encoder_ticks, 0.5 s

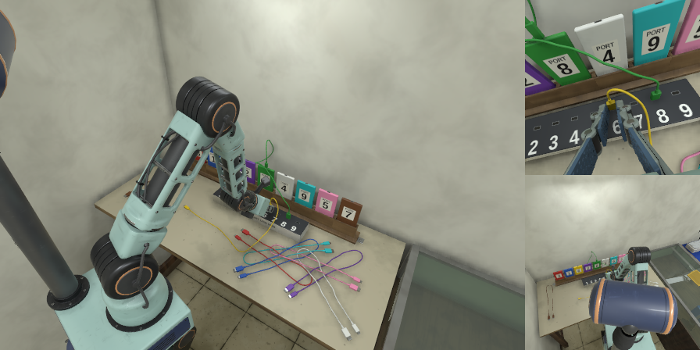R joints 7 34 14 134 0 -31 -11, 551 78 70, 68 16 -72, 22 -97 0, 15. Torso joints 346. Base. Camera -59 -457 865, 57 53 -62, 70 -72 3
2128,2434,2207,3576,2044,1699,1925,15,346,0,0,2048

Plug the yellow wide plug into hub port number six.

2125,2431,2205,3565,2050,1734,1924,0,345,0,0,2048
